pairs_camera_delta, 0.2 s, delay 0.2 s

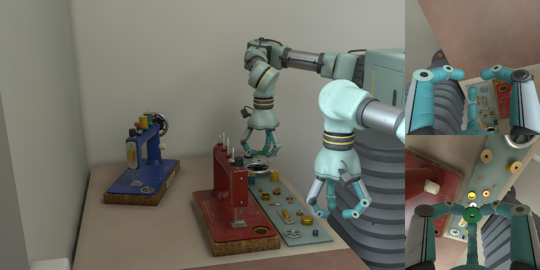R 184 62 1361, 3 96 29, 100 -5 6, 30, tips 0 -24 132, 20 11 132, -20 11 132. L 274 165 930, 3 96 29, -91 14 -38, 33, tips 0 24 133, 21 -12 132, -21 -12 132. Base. Camera 600, -3 -96 -29

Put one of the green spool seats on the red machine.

R: position x=-51 y=-70 z=-93 rotation rx=-0.2 ry=-3.0 rz=-1.1 grip=-15 thumb thumb_x=+0 thumb_y=+3 thumb_z=-2 index index_x=-4 index_y=-2 index_z=-2 middle middle_x=+3 middle_y=-2 middle_z=-1 | L: position x=+0 y=+0 z=+0 grip=+1 thumb thumb_x=+0 thumb_y=+0 thumb_z=+0 index index_x=+0 index_y=+0 index_z=+0 middle middle_x=+0 middle_y=+0 middle_z=+0 | base forward=+0 left=+0 turn_left=+0.0
